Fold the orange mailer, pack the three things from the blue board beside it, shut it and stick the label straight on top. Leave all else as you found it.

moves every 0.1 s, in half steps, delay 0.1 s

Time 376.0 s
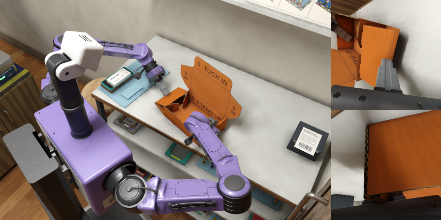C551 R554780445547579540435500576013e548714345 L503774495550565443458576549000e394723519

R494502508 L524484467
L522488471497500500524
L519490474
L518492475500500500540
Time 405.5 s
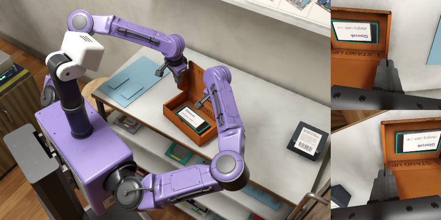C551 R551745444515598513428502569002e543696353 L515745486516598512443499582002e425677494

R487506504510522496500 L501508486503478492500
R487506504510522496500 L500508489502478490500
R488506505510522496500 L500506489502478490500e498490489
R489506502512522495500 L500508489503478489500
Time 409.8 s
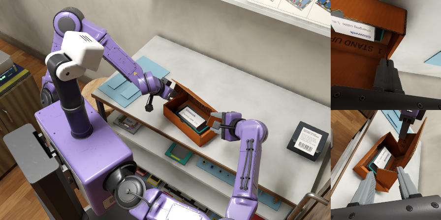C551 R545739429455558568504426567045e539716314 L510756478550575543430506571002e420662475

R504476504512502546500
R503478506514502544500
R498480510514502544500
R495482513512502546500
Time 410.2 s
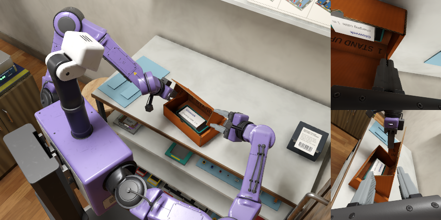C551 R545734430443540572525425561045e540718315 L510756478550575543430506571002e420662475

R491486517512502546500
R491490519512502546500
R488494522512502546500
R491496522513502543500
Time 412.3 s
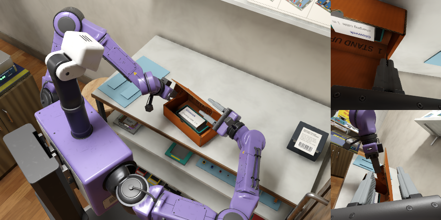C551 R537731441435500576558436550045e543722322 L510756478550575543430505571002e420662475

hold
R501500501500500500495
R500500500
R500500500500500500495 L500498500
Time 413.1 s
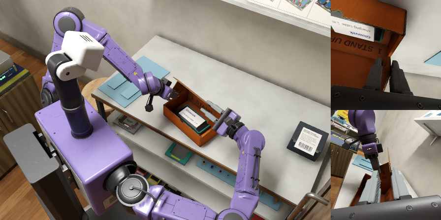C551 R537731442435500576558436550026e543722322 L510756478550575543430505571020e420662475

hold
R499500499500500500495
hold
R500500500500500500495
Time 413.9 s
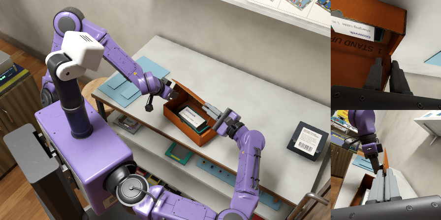C551 R537731442435500576559436550006e543722322 L510756478550575543430505571020e420662475

hold
L496498498
L476490486500508503500e471500516
L458480476501520504500e443510547
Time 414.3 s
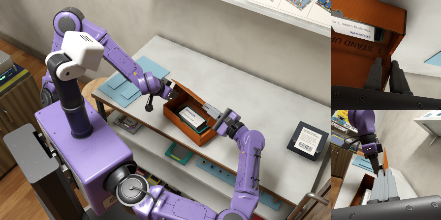C551 R537731442435500576559436550002e543722322 L510756478550575543430505571020e420662475

L455476484501532507500e426532591
R497502500501500499500 L463480504503540509500e422550605
R496504498510500488500 L474484522501544510500e424556598
R493508495521498475500 L479488528502546511530e426556579
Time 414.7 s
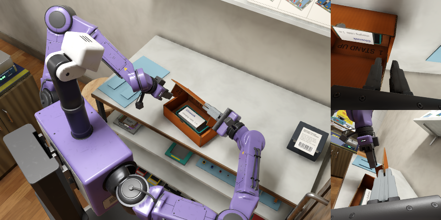C551 R537731441435500576559436549002e543722322 L503752476553577535442503582020e409666487

R492512494528498466500 L481488526502546511500
R492514494531498463500 L482486528502546511500
R493514495531500463500 L485484528501546510500
R493514495531500463500 L486484529501546510500
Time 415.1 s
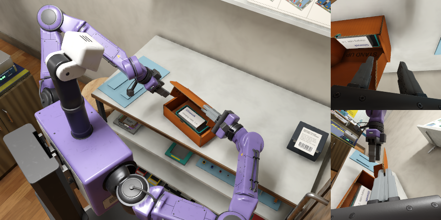C551 R536733440435500576547421540002e543723320 L499750480556580521467499594050e397675499

R494514497531500460500e499514493 L486484529504548510500
R494514497531500460500e499516496 L486482529504548510500
R496516498531500460500 L489484526504548510500
R496516498531500463500 L492484527502546511500
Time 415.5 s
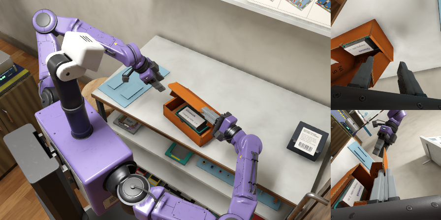C551 R535735440435500576527407523002e542726320 L497747485555583506495496600050e388686506

R499516499531500463500 L496484523504546510500
R499516499531500463500 L498484518504546510540
R500516500531500460500 L501486510504546510540
R501516501531500460500 L507486505501546510526
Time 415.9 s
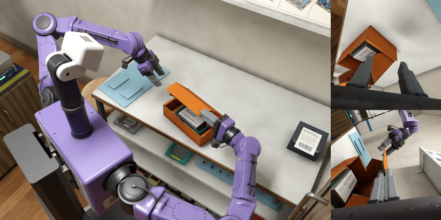C551 R535738439435500576506400505002e542727319 L496744489549587493523495597068e386691509

R501516501531500460500 L513488496501548510500
R503516503531500463500 L516490491502548511500e548500507
R503516503531502463500 L520490484504546510500
R504516504531502463500 L522490480504546510500
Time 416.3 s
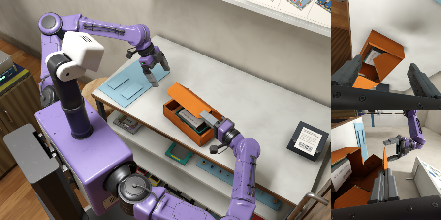C551 R535740439435500576486402488002e542729320 L497742489541589482546496589094e392692510

R504516504530502461500 L525492477501546510500
R505514506530500461500 L531492471501544510500
R508514506530500461500 L549500449501530507500
R508512506530500464500e503516509 L571506423
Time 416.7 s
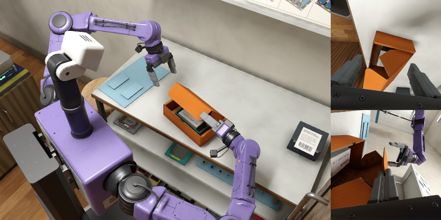C551 R535743440435500576466411470002e543730321 L501740486529592474569499572094e403690510

R504510504521502475500 L586512404
L592514396e603488459
L590518397
L589524404
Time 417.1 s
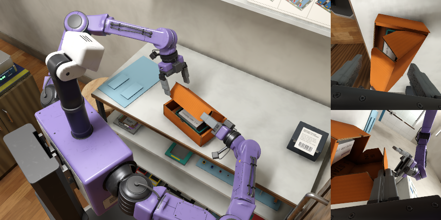C551 R536745441435500576450425457002e543732322 L515742471523593472576500565094e420687504

L576536426
L561544449
L538536473
L519520491
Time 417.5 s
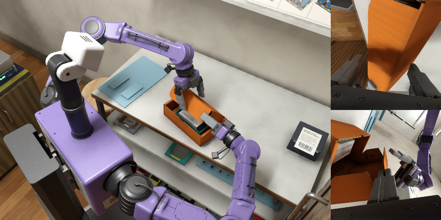C551 R536745441435500576450425457002e543732322 L529747457523593472576501565094e436687497

hold
hold
hold
R499496499491500511510
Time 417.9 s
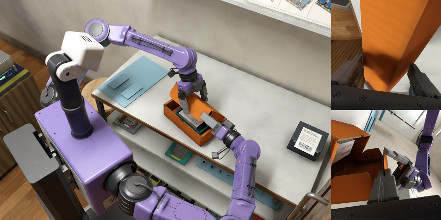C551 R536745441435500576450425457002e543732321 L531750456524593472576500565094e438688496

R496492496482500519509
R497494497482500519500
R503496492
R525498463
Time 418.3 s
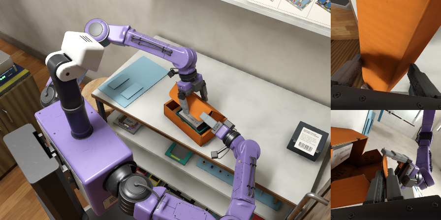C551 R536744440435500576456418463011e543731321 L531750456524593472576500565094e438688496

R554496431499500501500
R584498420
R600504437496500498500
R604518486486502494500
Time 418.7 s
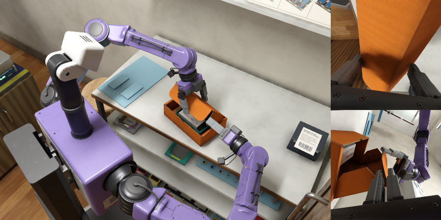C551 R543744431435500576458417464011e540730316 L531750456524593472576500565094e438688496

R601532532475502491500
R594542566467504487500
R590548580462504486500e537494613
R587548585462506486500e531494624
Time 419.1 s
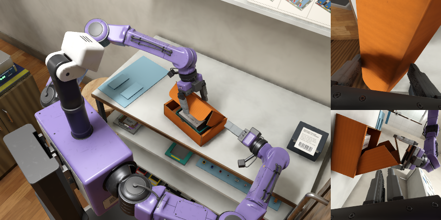C551 R561748433436512576454415475011e545729326 L531750456524593472576500565094e438688496

R583550587461506484497e522494635
R563552594460506483500
R537554602460506483497
R502556608460506483500
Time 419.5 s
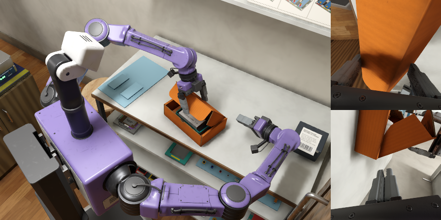C551 R575757447440534572446416495006e549728348 L531749456524593472576500565094e438688496

R473556607462506483500
R448552603467506485500
R433548595471506486500
R415542579481504491500
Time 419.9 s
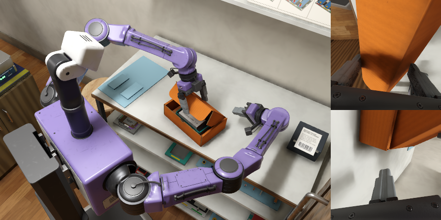C551 R572766465446555564438423515000e547726367 L531750456525593472576500565094e438688496

R404532559489502494500 L501504501
R414520525 L505518506
R435510500e510490466 L508532509
R464504490e508500468 L504538507
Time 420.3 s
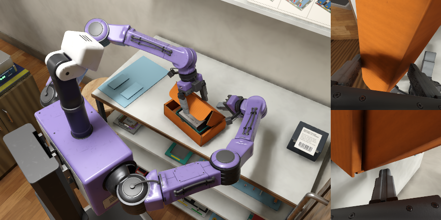C551 R557772476450563559435427523000e546722370 L531750456525593472576500565094e438688496

Re505504485 L499540501500500503496
L496538498
L494538497
L493534495494500508496
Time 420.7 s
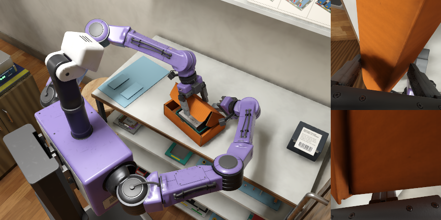C551 R553772474450563559435427523000e547722366 L532754457527593474576496565092e438689496

L494530497494500505496
L495528494496500504496
L495528494e505518509
L493528493497500506496e504516507
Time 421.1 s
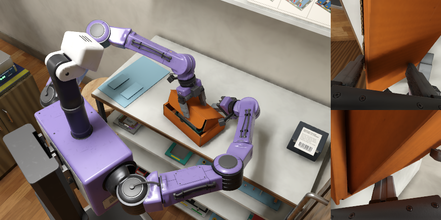C551 R552773474450563559435427523000e547722366 L531757456526593473576498565085e439690497

R503502500 L492530494
L490532493
L489536491497500503512
L488540490
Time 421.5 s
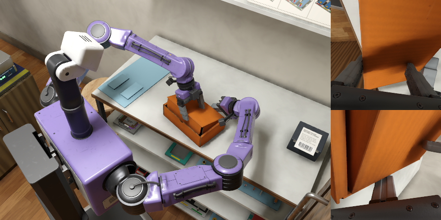C551 R552772474450563559435427523000e547722366 L530761455526593473576498565083e439692498

L489540491
L495526494
hold
hold
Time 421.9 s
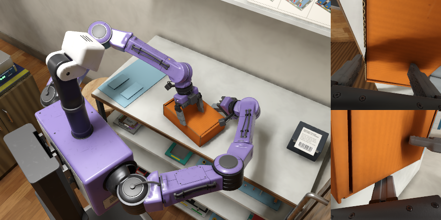C551 R553773474450563559435427523000e547722366 L529766454526592472576498565094e439693498

L496508496
hold
hold
hold
R531476493499500499540 L496474504
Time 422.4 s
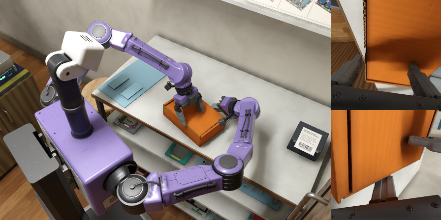C551 R553773474450563559435427523000e547722366 L529766454526592472576498565094e439693498

R560452482497498494500 L497446517
R569434460495494483500 L500436547
R552432435491490470500 L501454575
R537436419489488459500 L503472598e476518527
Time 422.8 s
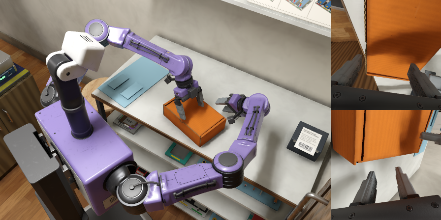C551 R562765470452567557431431523040e547719367 L528759458525593472576499565094e437691499

R530438412488488454500 L503482606e481522526
R526442410488488454500 L503484609e484522523
R526442410486488456500 L502486602501500501460e488522519
R526442410485486454500 L502490569501500501460e492516512
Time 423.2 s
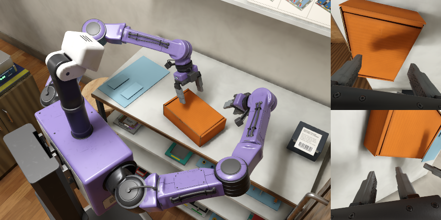C551 R567754455469581550414454521040e547708355 L529755477525592471576500565091e433694503

R526442410485486454500 L502496534500500500460e497508506
R526442408485486454500 L500500508500500500460
R525444412486488456500 L500500500501500499460
R518460437490492468500 L499498499501500499479
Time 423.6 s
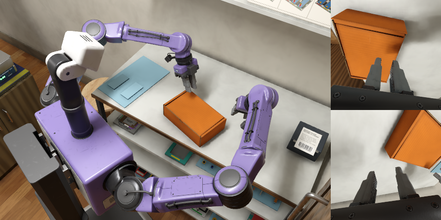C551 R572744440489590541403481517040e544700343 L529754483524593471576500565012e432696505

L500500500
hold
hold
hold
